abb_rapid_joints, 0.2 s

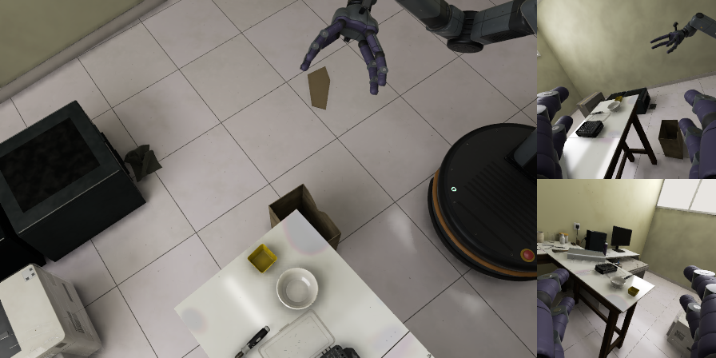R joints -8 31 51 125 102 -72 38, 566 -461 275, 81 58 -7, 57 -78 26, 151, tips 22 -87 176, 22 87 176, -22 87 176, -22 -87 176. L joints 39 100 -55 116 10 51 137, 574 248 285, 36 -93 -7, -86 -31 -40, 151, tips 22 88 176, 22 -88 176, -22 -88 176, -22 88 176. Torso joints 448. Camera 1096 -23 1164, -23 -35 -91, -77 64 -5
T_ROB_R: MoveAbsJ [-8.5,30.9,51.3,125.3,101.9,-71.7,38.2], vmax, fine, tool0;
T_ROB_R: g_MoveTo 151.3;
T_ROB_R: Set_thumb [22.1,-87.4,176.0];
T_ROB_R: Set_index [22.1,87.2,176.1];
T_ROB_R: Set_middle [-22.1,87.2,176.1];
T_ROB_R: Set_ring [-22.1,-87.2,176.1];
T_ROB_L: MoveAbsJ [39.0,100.1,-55.1,115.7,9.6,51.3,136.9], vmax, fine, tool0;
T_ROB_L: g_MoveTo 151.3;
T_ROB_L: Set_thumb [22.1,87.6,175.9];
T_ROB_L: Set_index [22.1,-87.7,175.8];
T_ROB_L: Set_middle [-22.1,-87.7,175.8];
T_ROB_L: Set_ring [-22.1,87.7,175.8];
Set_torso [447.9];

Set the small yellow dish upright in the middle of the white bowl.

T_ROB_R: Set_thumb [22.1,-86.4,176.0];
T_ROB_R: Set_index [22.1,86.2,176.1];
T_ROB_R: Set_middle [-22.1,86.2,176.1];
T_ROB_R: Set_ring [-22.1,-86.2,176.1];
